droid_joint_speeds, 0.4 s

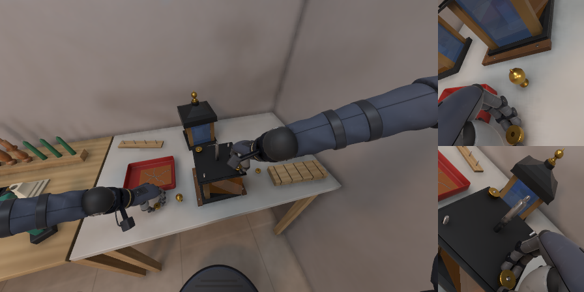R joints 123 35 -127 131 58 -48 85, 444 -69 178, 0 1 -100, 90 44 0, 17, tips 15 31 124, 24 64 125, 6 63 124, -10 43 56, -22 42 51. L joints 86 78 -124 130 39 -30 37, 379 243 15, 0 0 -100, -77 63 0, 20, tips 15 -29 124, 24 -63 126, 6 -64 126, -10 -41 61, -22 -40 55. Torso joints 696. Base. Head 0 45. Camera 131 -1 590, 71 0 -70, 0 -100 0

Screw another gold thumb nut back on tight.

[-0.14, -0.64, 0.30, -0.26, 0.65, -1.29, 1.78, 0.97, 0.000, -0.002, 0.001, -0.001, 0.005, 0.000, 0.000, 0.004, 0.001, 0.000, 0.000, 0.000, 0.000, 0.000, 0.000, 0.00, -0.01, 0.00, 0.00, 0.00, -0.01, 0.01, 0.95, 0.000, 0.000, 0.000, 0.000, 0.000, 0.000, 0.000, 0.000, 0.000, 0.000, 0.000, 0.000, 0.000, 0.000, 0.000, -0.001, 0.000, 0.000, 0.000, 0.00, 0.00]
